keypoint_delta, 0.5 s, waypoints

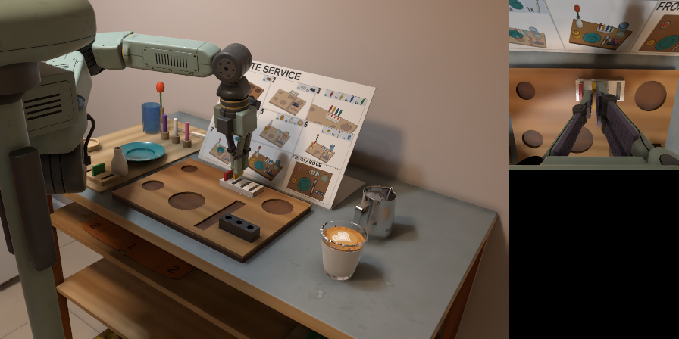R -14 467 1007, 8 99 11, 81 0 -58, 6. Base. Camera 546, 2 43 90, 100 -6 0

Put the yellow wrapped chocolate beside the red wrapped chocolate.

R498504499497501502504501497
